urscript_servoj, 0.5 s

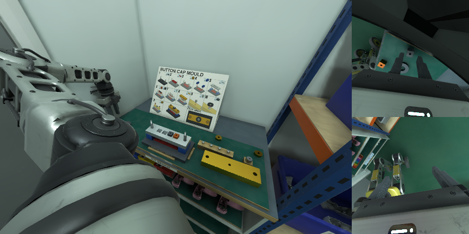R joints 150 89 -106 143 -52 114 -118, 200 -299 1053, 0 0 -100, 0 -100 0, 110. L joints 61 121 -90 72 113 -71 82, 86 717 886, 0 0 -100, 71 70 0, 34. Torso joints 361. Base. Head 58 35. Camera 86 75 1251, 43 69 -58, 85 -53 0
servoj([2.6239, 1.5611, -1.8498, 2.4983, -0.9022, 1.9953, -2.0560]) # right
rq_move(0) # right
servoj([1.0642, 2.1098, -1.5746, 1.2644, 1.9681, -1.2371, 1.4382]) # left
rq_move(175) # left
set_torso([0.361])
set_base([0.000, 0.000, 0.0000])
set_head([1.0136, 0.6152])

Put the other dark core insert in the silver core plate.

servoj([1.0879, 2.0809, -1.6533, 1.2578, 1.9762, -1.1746, 1.4342]) # left
set_head([1.0114, 0.6153])
